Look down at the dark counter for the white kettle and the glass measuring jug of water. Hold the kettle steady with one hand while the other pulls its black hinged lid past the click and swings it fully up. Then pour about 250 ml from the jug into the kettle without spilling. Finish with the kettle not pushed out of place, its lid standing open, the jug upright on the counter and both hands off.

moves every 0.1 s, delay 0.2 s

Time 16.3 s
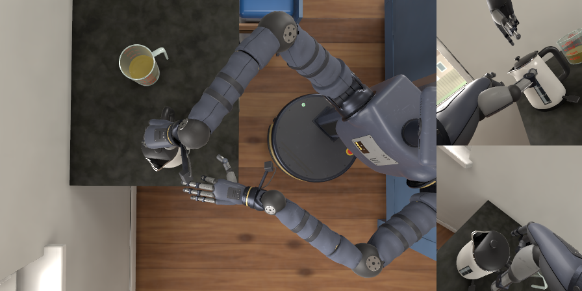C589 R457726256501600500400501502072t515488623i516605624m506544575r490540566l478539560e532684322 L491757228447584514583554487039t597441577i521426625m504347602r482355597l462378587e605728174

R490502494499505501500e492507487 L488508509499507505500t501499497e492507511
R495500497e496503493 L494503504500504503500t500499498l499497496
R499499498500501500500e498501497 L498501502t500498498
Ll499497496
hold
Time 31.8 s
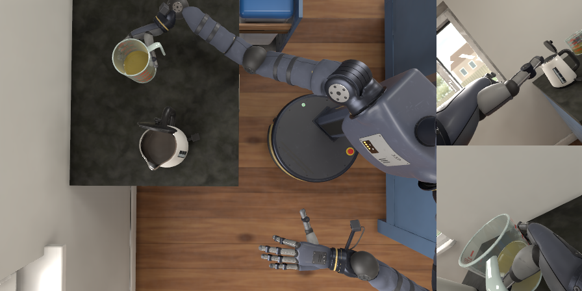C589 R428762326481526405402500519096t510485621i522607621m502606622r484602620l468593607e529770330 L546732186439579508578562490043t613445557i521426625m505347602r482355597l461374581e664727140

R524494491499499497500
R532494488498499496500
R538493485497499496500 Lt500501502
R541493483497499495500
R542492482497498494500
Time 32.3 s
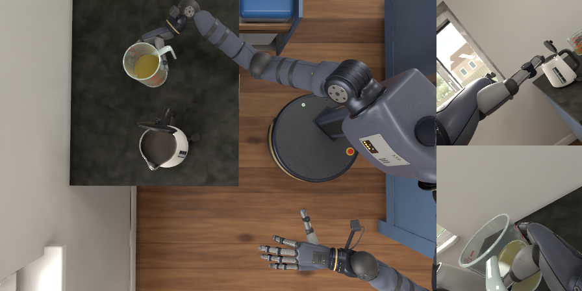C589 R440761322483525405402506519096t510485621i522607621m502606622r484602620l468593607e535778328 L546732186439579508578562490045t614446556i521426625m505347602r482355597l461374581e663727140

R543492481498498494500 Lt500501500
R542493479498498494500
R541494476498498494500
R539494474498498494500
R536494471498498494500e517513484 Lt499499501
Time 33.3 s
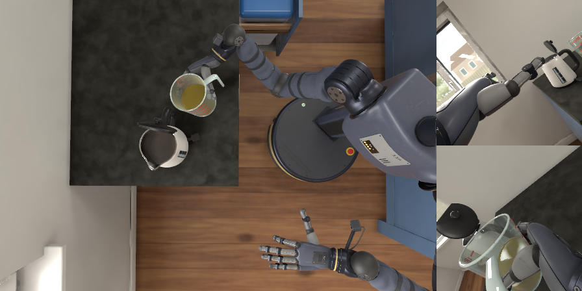C589 R480756295491522403405528515096t510485621i522607621m502606622r484602620l468593607e557797315 L547732186439579508578562490045t613447558i521426625m505347602r482355597l461374581e663727140

R518493458500500495500
R514491457499501495500 Lt500499499
R510489456499502494500 Lt500500499
R507487456500504494500 Lt501500499
R503485456500506494500
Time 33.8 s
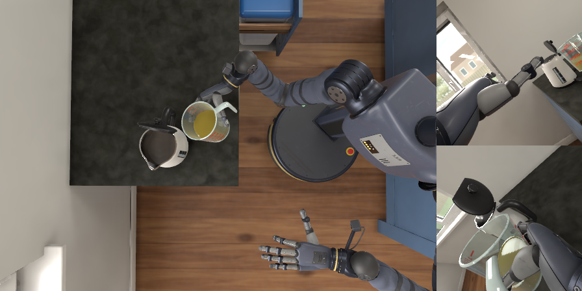C589 R490753272493522403409538515096t510485621i522607621m502606622r484602620l468593607e561800306 L547732186439579508578562490043t612445557i521426625m505347602r482355597l461374581e663727140

R499482457500509493500 Lt501500499
R495481460500511493500 Lt501502500
R492480463500513494500 Lt501503501
R490481468500515494500
R490482473499515494500
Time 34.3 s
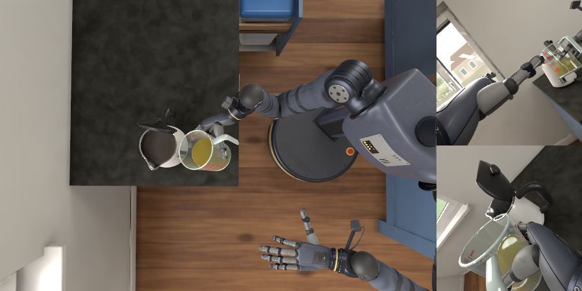C589 R489746249480525405418548529096t510485621i522607621m502606622r484603620l468593607e553797294 L547732186439579508578562490044t613446557i521426625m505347602r482355597l461374581e663727140

R490484478499515495500 Lt500501500
R490486482499515495500e481484486
R490487485499515495500e481484491
R489489487498516495500e486484485 Lt500499500
R488489488498516496500 Lt499499500
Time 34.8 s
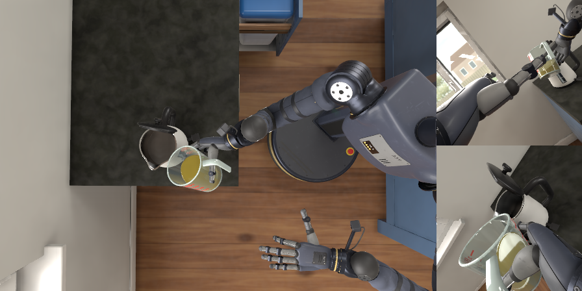C589 R482738236457527414434556551096t510485622i522608621m502606623r484603620l468593607e543788281 L547732186439579508578562490047t614448557i521426625m505347602r482355597l461374581e663727140

R489490489499515496500
R489490490499515496500
R489491491498515496500 Lt499499501
R489492492498514497500 Lt499497500
R491493494498512498500
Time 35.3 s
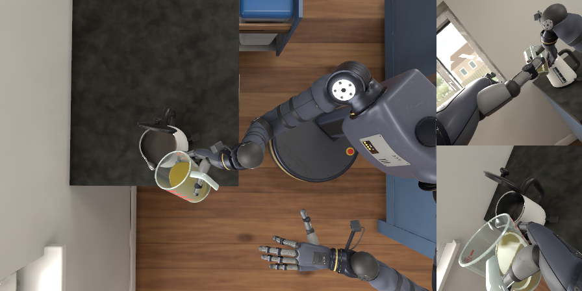C589 R474734230436530429456561566096t510486622i522608621m502607622r484603620l468593607e537779271 L547732186439579508578562490046t613447557i521426625m505347602r482355597l461374581e663727140

R493494495498509498500
R496495497499506499500 Lt500500499
R498496499499503500500 Lt501501499
R500497500
Lt501500499
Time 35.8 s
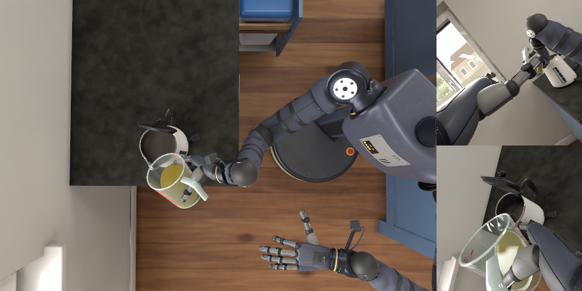C589 R469732228425531441470564571096t510486622i522608620m502607622r484603620l468593607e536773264 L547732186439579508578562490043t612444557i521426625m505347602r482355597l461374581e664727140

Lt501500499
Lt500501500
Lt500503501
hold
R503497501 Lt500500502
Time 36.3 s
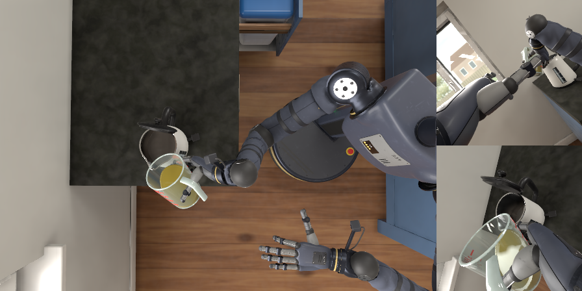C589 R468732228425531441470564571096t510486622i522608620m502607622r484603620l468593607e536773264 L547732186439579508578562490044t613445556i521426625m505347602r482355597l461374581e664727140

Lt499497501
Lt499498501
Lt500501500
hold
R501497502499500499500 Lt500501500
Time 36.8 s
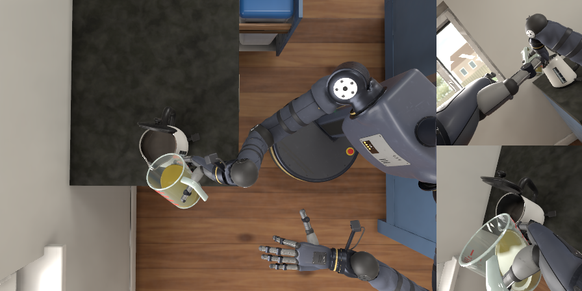C589 R469732228425531441470564571096t510486622i522608620m502607622r484603620l468593607e536773264 L547732186439579508578562490044t613445558i521426625m505347602r482355597l461374581e664727140

R499496504498500498500
R497495507497499497500
R495493511494499495500 Lt500499499
R493492513491500493500e502492486 Lt500499500
R493493513489500493500e506490480 Lt500499500
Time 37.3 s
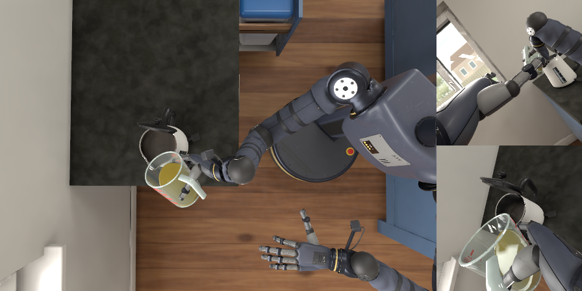C589 R467731230427532439472567568096t510486622i522608620m502607622r484603620l468593607e535772263 L547732186439579508578562490045t613446558i521426625m505347602r482355597l461374581e664727140

R494493512489500493500e507489479 Lt500499499
R497494509490500493500e507487478 Lt500501500
R499496505490500493500e509487477
R500498502490500493500e509487479 Lt500501500
R500499502490501494500e508488482 Lt500499499
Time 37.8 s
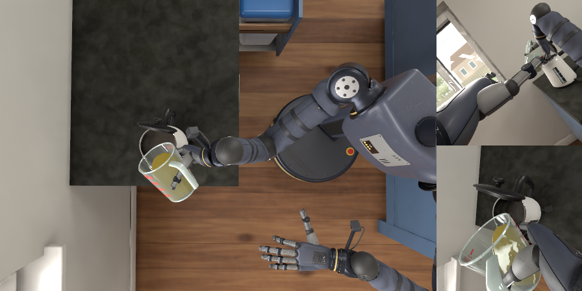C589 R464729235431529433482582554096t511486622i522608620m502607622r485603620l468593607e537766254 L547732186439579508578562490044t613446557i521426625m505347602r482355597l461374581e664727140

R501499501493500496500e506491487 Lt500498500
R501497501496500497500 Lt500498500
R501496502497501498500e502493493 Lt500500499
R501497502497501498500e503493492 Lt501503500
R502497501497500498500
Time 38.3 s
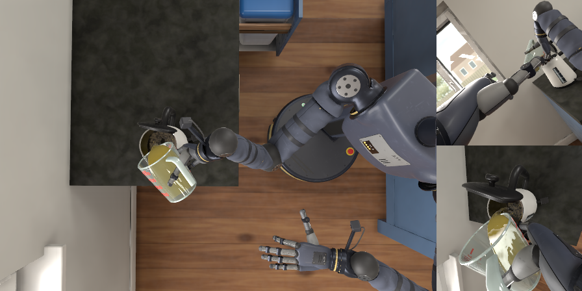C589 R463729236433526430491590543096t512486622i522609620m503607622r485603620l468593607e541760246 L547732186439579508578562490043t613445557i521426625m505347602r482355597l461374581e664727140

R501497501497500498500e501493495 Lt500501501
R501497501497500498500e503494494 Lt500500501
R501497501497500498500e503492493
R501497501497500498500e502493494
R501497502497500498500e501493495 Lt500501499
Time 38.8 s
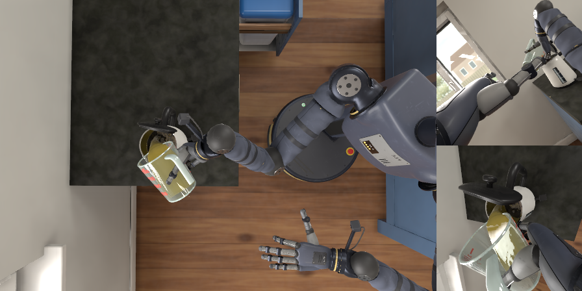C589 R463729236434525429494592539096t512486622i522609620m503607622r485603620l468593607e542757243 L546732186439579508578562490045t613447558i521426625m505347602r482355597l461374581e663727140

R501497502497500498500e501493495
R501497501497500498500e502493495
R501497501497500498500e502493495 Lt500499501
R500497502497500499500e502492495 Lt499497500
R500497502497500498500e501492495 Lt499498501
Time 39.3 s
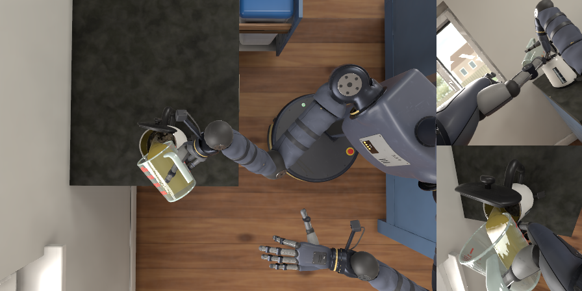C589 R463728236435524428497594534096t512487622i522609620m503607622r485603620l468593607e543753240 L547732186439579508578562490046t614448557i521426625m505347602r482355597l461374581e663727140

R501497501497500498500e501493496 Lt499500500
Re500496498
R501498501499500500500 Lt500500501
Lt499498500
hold
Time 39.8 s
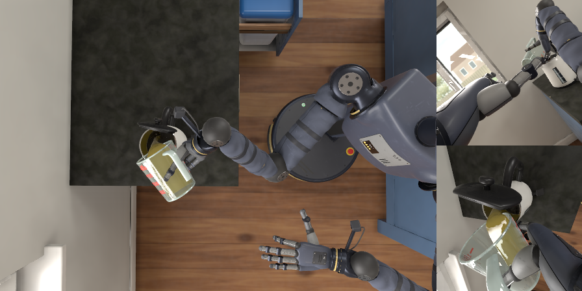C589 R463728237436523427500595530096t512487622i522609620m503607622r485603620l468593607e544750238 L547732186439579508578562490045t613446558i521426625m505347602r482355597l461374581e664727140

Lt500500499
Lt501500499
hold
R502498500501500501500 Lt501500499
R502499499504500503500e499510505 Lt501502500
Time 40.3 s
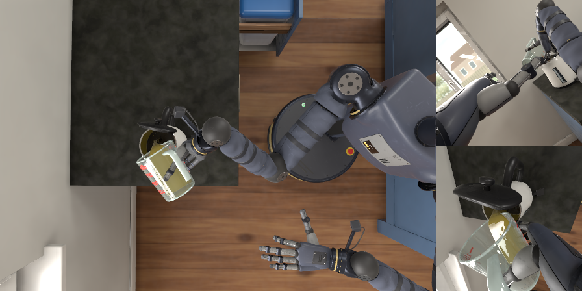C589 R462728237436522427500595530096t512487622i522609620m503607622r485603620l468592607e543750239 L547732186439579508578562490044t613445557i521426625m505347602r482355597l461374581e664727140

R503500498508500505500e498518510 Lt501503501
R504501497511500507500e498523514
R504501497512500509500e497524516 Lt500502500
R503499497513500509500e495522518
R504497497513500509500e493519519
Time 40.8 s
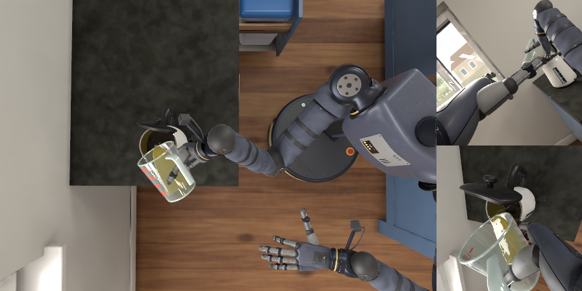C589 R463729236434526430491590542096t512487622i522609620m503607622r485603620l468592607e543756242 L547732186439579508578562490046t614448558i521426625m505347602r482355597l461374581e664727140

R507496492512500509500e495516518 Lt499499500
R510498488510499507500e497514515 Lt499497500
R510498487507499505500e501510507
R509499489505500504500e503506501 Lt499497500
R506498493 L501499500t500499499
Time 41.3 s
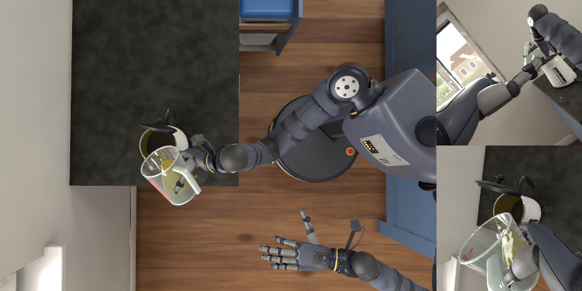C589 R466729232430531436478576561096t512487622i522609620m503607622r485603620l468592607e540766252 L547732186439579508578562490045t613446557i521426625m505347602r482355597l461374581e664727140

hold
hold
hold
hold
hold
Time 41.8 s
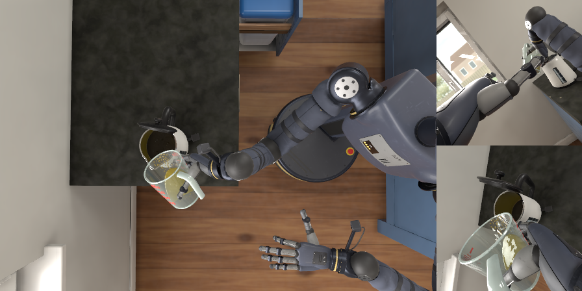C589 R468729229428531437476574563096t512487622i522609620m503607622r485603620l468592607e541768252 L547732186439579508578562490043t613445557i521426625m505347602r482355597l461374581e663727140

hold
hold
hold
hold
hold
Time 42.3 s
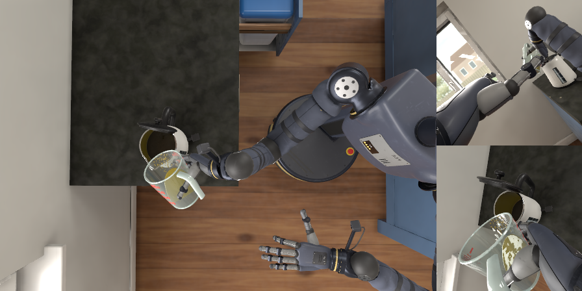C589 R468729229429531437476574563096t512487622i522609620m503607622r485603620l468592607e541768252 L547732186439579508578562490043t613445556i521426625m505347602r482355597l461374581e663727140

hold
hold
hold
hold
hold
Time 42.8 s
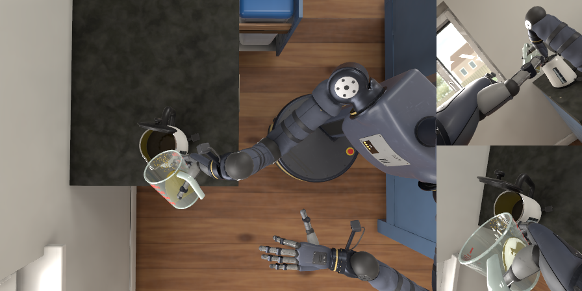C589 R468729229429531437476574563096t512487622i522609620m503607622r485603620l468592607e541768252 L547732186439579508578562490043t613445556i521426625m505347602r482355597l461374581e663727140

R502500499502500501500
R503501497504499502500
R505503494507499504500
R508504491510498506500 Lt500500501
R511506490512497507500
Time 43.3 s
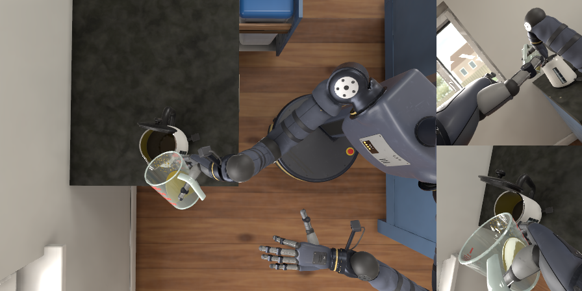C589 R469730228428532438474570566096t512487622i522609620m503607622r485603620l468592607e541769252 L547732186439579508578562490043t613445556i521426625m505347602r482355597l461374581e663727140

R512508492512494508500 Lt500501501
R512509500510490507500 Lt500502501
R513509508507486506500
R513508513504484505500e504521525 Lt500501500
R513508516502483504500e503520528 Lt500499499
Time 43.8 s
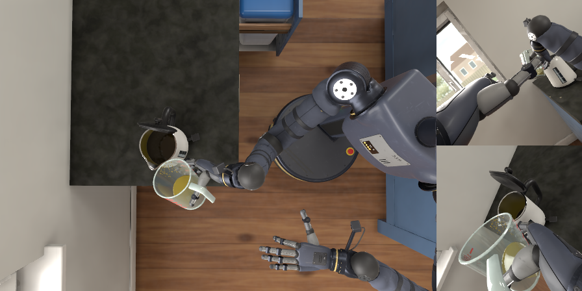C589 R474735225431535436458551574096t512487622i522609620m503607622r485602620l468592607e544776258 L547732185439579508578562490045t613446558i521426625m505347602r482355597l461374581e663727140

R512508517501482504500e501519533 Lt500498500
R511509517501482504500e498518539
R511509518501483505500e497516544 Lt500499500
R511509519501483505500e500515547 Lt501502500
R512510522501482505500e507515544 Lt501503500
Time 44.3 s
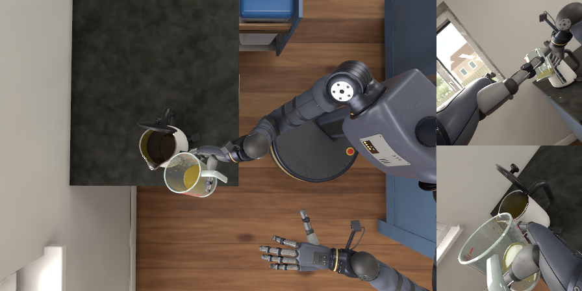C589 R481740233452533419432544558096t512487622i522609620m503607622r485602620l468592607e545787274 L547732186439579508578562490044t613445558i521426625m505347602r482355597l461374581e664727140

R512512526501483505500
R512515531501483506500
R511516536501483506500
R509517543501486507500
R506517547501488507500
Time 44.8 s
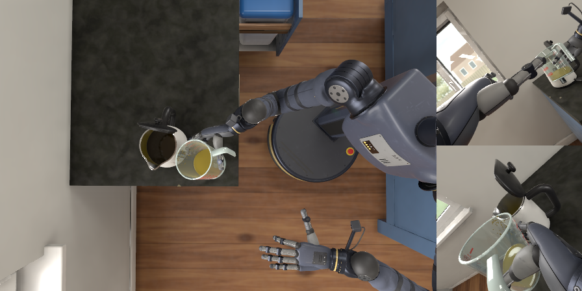C589 R488749248480531407411534531096t512487622i522609620m503607622r485602620l468592607e554797302 L547732186439579508578562490046t614448558i521426625m505347602r482355597l461374581e664727140

R502515549500491506500
R499512549500494506500
R495510549500497506500
R490508549500500505500
R486506548500502504500
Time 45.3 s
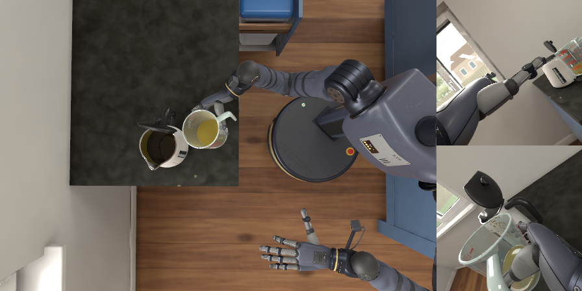C589 R489756271490530405404523517096t512487622i522609620m503607622r484602620l468592607e565801316 L547732186439579508578562490046t614448558i521426625m505347602r482355597l461374581e663727140

R482505547501502504500
R478504545501503505500
R474503542501504505500
R469502538501505504500
R465501535501505504500
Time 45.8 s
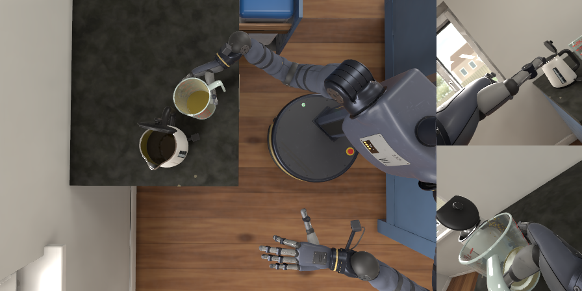C589 R479760297484530406403514521096t512487622i522609620m503607622r484602620l468592607e568799326 L547732186439579508578562490046t614448558i521426625m505347602r482355597l461374581e663727140

R462501532502504505500
R460501529502504505500
R458501525502504504500
R456501522502505504500
R456500521502505504500
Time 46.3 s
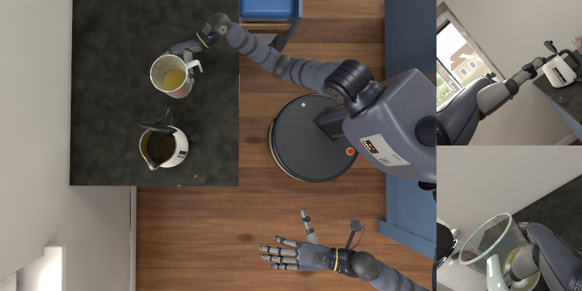C589 R458761314475530408404506527096t512487622i522609620m503607623r484602620l468592607e557793331 L547732186439579508578562490046t614448558i521426625m505347602r482355597l461374581e663727140

R456501519502504504500
R459504517502504503500
R464510514502504503500
R477517509502503502500
R489523504
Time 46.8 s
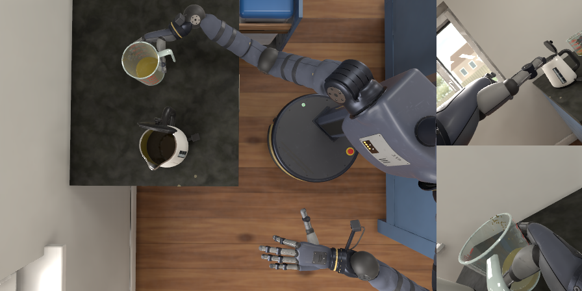C589 R434764325468532411406498534096t512487622i522609620m503607623r484602620l468592607e543783334 L546732186439579508578562490046t614448558i521426625m505347602r482355597l461374581e663727140

R497521500
R501515499
R502510499
R501507500
R501502500
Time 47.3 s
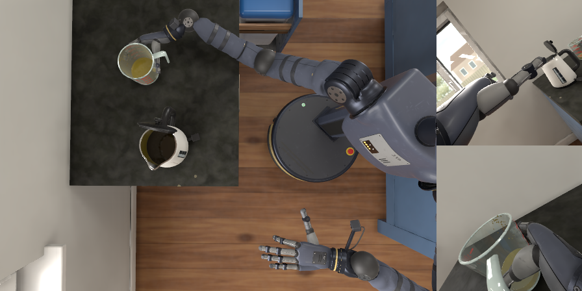C589 R429775327466532412407497535096t512487622i522609620m503607623r484602620l468592607e540781332 L546732186439579508578562490046t614448558i521426625m505347602r482355597l461374581e663727140

hold
hold
hold
hold
R501498499
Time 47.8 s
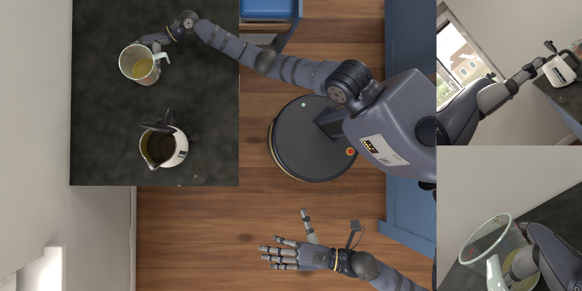C589 R429777327465532412407497535096t512487622i522609620m503607623r484602620l468592607e540782331 L547732186439579508578562490046t614448558i521426625m505347602r482355597l461374581e663727140

hold
hold
R501497500
hold
R501498500t499520505i500490503m500493501r501493501l502496501
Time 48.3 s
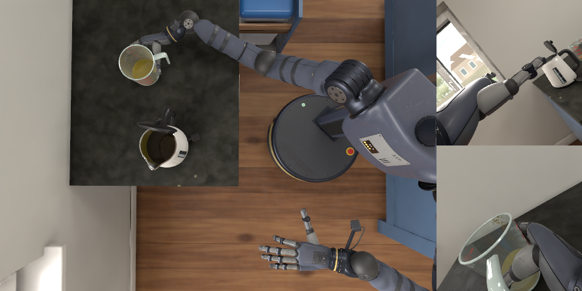C589 R429777326465532412407497535096t512487622i522609620m503607623r484602620l468592607e541782331 L547732186439579508578562490046t614448558i521426625m505347602r482355597l461374581e663727140

Rt500507502i500497501m500498500r500498500l501499500
Rt500499500i500501500m500501500r500501500l500501500
Rt500498499i500503498m500503498r500502500l501500501
Rt501497499i500504497m500504498r500503500l500505499
Rt501495498i500505497m500505497r500503500
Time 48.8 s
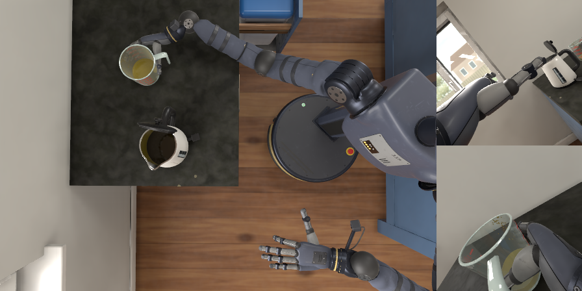C589 R429776326465532412407497535096t510485621i522610620m503608622r484603620l467594607e540782331 L547732186439579508578562490046t614448558i521426625m505347602r482355597l461374581e663727140

R500501499501500500500t502490494i500513491m501511494r501514495l502511494
Rt503490493i500512493m501509496r502517491l503514491
Rt507492494i500507496r503514493l502518487
Rt504496497i499500501m501503499r502506496l502514489
Rt500499499i499497504
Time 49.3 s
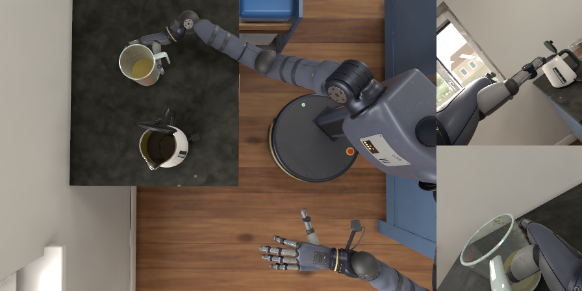C589 R429776326465533412407496535096t513473615i522623611m503619616r486619614l470605602e540782331 L547732186439579508578562490046t614448558i521426625m505347602r482355597l461374581e663727140

Rt498501499l500505495
Ri500498502
R500501500
R500501501l500503497
R500501501
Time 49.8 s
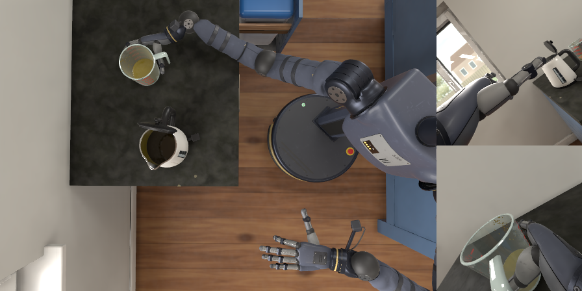C589 R429776326465533412407496535096t515474614i521621615m504621616r487622612l472615594e540782331 L547732186439579508578562490046t614448558i521426625m505347602r482355597l461374581e663727140

hold
hold
R499500501498499500500t502497499i500502498m500502499r500501499l499503497
R499500504495498500500
R499500508494499499500l499503497
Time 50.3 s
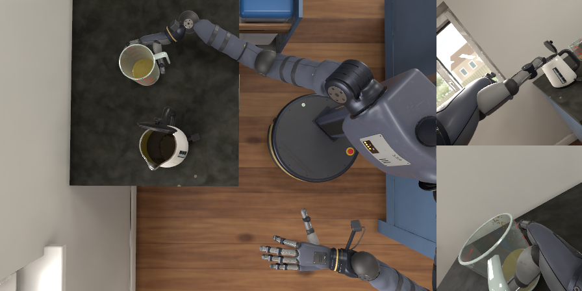C589 R429777327465533412407496535096t513473614i521620615m504621616r487622612l472616593e540782331 L547732186439579508578562490046t614448558i521426625m505347602r482355597l461374581e663727140

R498500512495501499500
R498500518497504500500
R499499523499507500500
R498500526500508500500
R497499528500508500500
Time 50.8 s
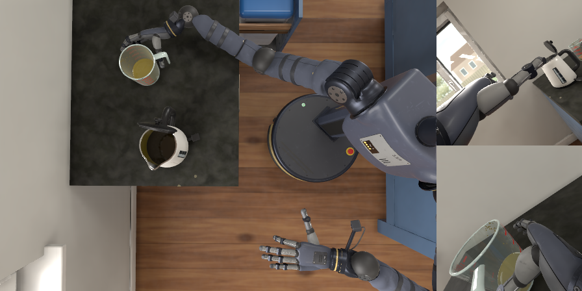C589 R428777333464526410407500538096t515471613i521622613m504623615r487623611l471618591e538779332 L547732186439579508578562490046t614448558i521426625m505347602r482355597l461374581e663727140

R497500531500509500500
R499498532500509500500
R505487530500509500500
R512475527500509500500
R516464522500508500500
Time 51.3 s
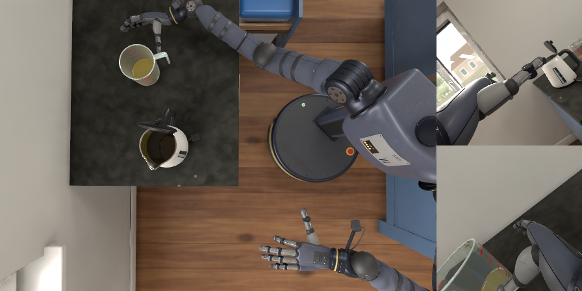C589 R426776349450525417414500552096t515471613i521622613m504623615r487623611l471618591e539778336 L547732186439579508578562490046t614448558i521426625m505347602r482355597l461374581e663727140

R517459518500507500500
R517459515500506500500
R515463513500505500500
R511471510500504500500
R508481507
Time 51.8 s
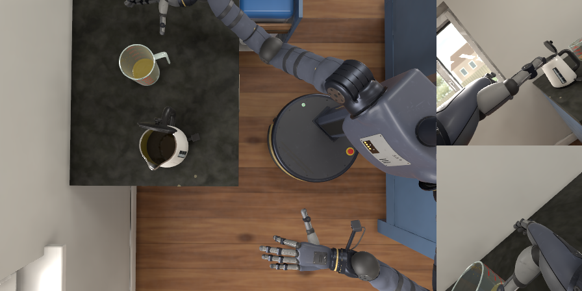C589 R434756361439525425423500563096t515471613i521622613m504623615r487623611l471618591e544778342 L547732186439579508578562490046t614448558i521426625m505347602r482355597l461374581e663727140

R504490503500501500500
hold
hold
hold
hold
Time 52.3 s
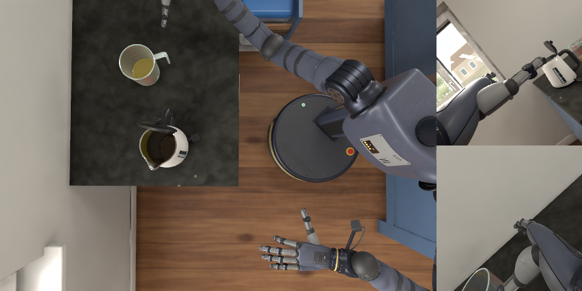C589 R437749363436526427425500566096t515471613i521622613m504623615r487623611l471618591e545777344 L547732186439579508578562490046t614448558i521426625m505347602r482355597l461374581e663727140

hold
hold
hold
hold
hold
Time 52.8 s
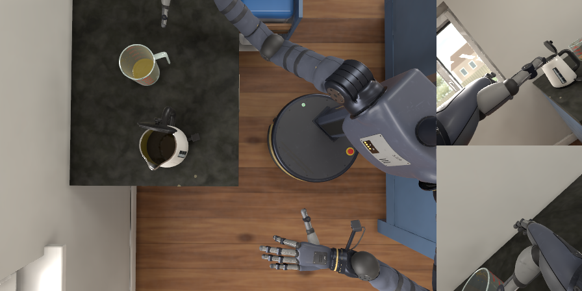C589 R437749363436526427425500566096t515471613i521622613m504623615r487623611l471618591e545777344 L547732186439579508578562490046t614448558i521426625m505347602r482355597l461374581e663727140

hold
hold
hold
hold
hold
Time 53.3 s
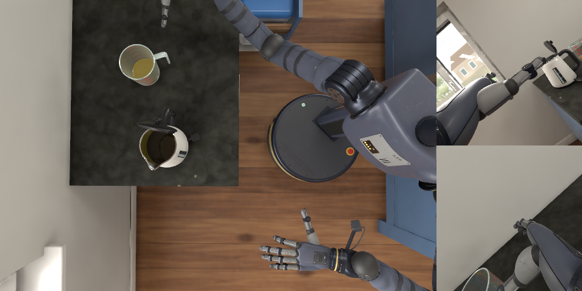C589 R437749363436526427425500566096t515471613i521622613m504623615r487623611l471618591e545777344 L547732186439579508578562490046t614448558i521426625m505347602r482355597l461374581e663727140

hold
hold
hold
hold
hold
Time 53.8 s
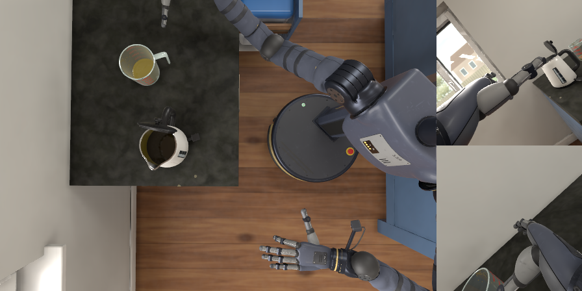C589 R437749363436526427425500566096t515471613i521622613m504623615r487623611l471618591e545777344 L547732186439579508578562490046t614448558i521426625m505347602r482355597l461374581e663727140

done
